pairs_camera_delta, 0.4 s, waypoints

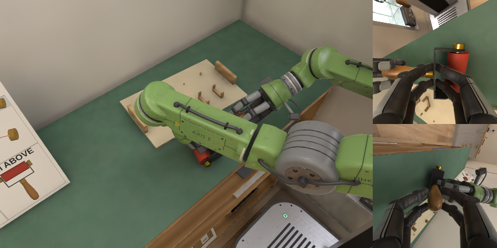R 143 -11 792, -79 57 22, -36 -14 -92, 22, tips 18 -19 146, 18 19 146, -18 19 146, -18 -19 146. L 65 37 802, 50 31 81, -78 58 26, 0, tips 18 5 146, 18 -7 145, -18 -6 146, -18 6 146. Base. Camera 712, 1 -60 -80

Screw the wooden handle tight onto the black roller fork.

R: position x=+0 y=+0 z=+0 rotation rx=+40.3 ry=-29.1 rz=-10.9 grip=-1 thumb thumb_x=+0 thumb_y=-1 thumb_z=+0 index index_x=+0 index_y=+0 index_z=+0 middle middle_x=+0 middle_y=+0 middle_z=+0 ring ring_x=+0 ring_y=+0 ring_z=+0 | L: position x=+0 y=+0 z=+0 rotation rx=+0.2 ry=+0.0 rz=+0.0 thumb thumb_x=+0 thumb_y=-21 thumb_z=-12 index index_x=+0 index_y=+32 index_z=-21 middle middle_x=+0 middle_y=+34 middle_z=-24 ring ring_x=+0 ring_y=-33 ring_z=-23 | base forward=+0 left=+0 turn_left=+0.0
